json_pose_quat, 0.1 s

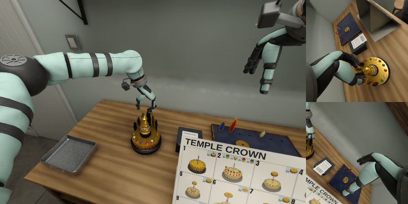R 449 -126 461, 0 0 -100, 100 0 0, 81, tips 13 -10 103, 18 89 104, 3 90 105. L 549 186 236, -10 33 -94, -27 90 34, 33, tips 13 -17 104, 20 -63 105, 5 -63 105. Base. Head 15 31. Camera 131 24 597, 78 22 -59, 26 -97 -2
{"right": {"position": [0.449, -0.126, 0.461], "rotation": [0.000, -0.707, -0.707, 0.001], "gripper": 0.081, "thumb": [0.013, -0.010, 0.103], "index": [0.018, 0.089, 0.104], "middle": [0.003, 0.090, 0.105]}, "left": {"position": [0.549, 0.186, 0.236], "rotation": [0.024, 0.143, -0.974, -0.172], "gripper": 0.033, "thumb": [0.013, -0.017, 0.104], "index": [0.020, -0.063, 0.105], "middle": [0.005, -0.063, 0.105]}, "base": [0.000, 0.000, 0.000], "head": [0.261, 0.539]}

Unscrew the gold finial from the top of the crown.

{"right": {"position": [0.449, -0.127, 0.461]}, "left": {"position": [0.549, 0.187, 0.232], "rotation": [-0.014, -0.072, -0.982, -0.173], "gripper": 0.036, "thumb": [0.012, -0.015, 0.104], "index": [0.021, -0.064, 0.105]}}
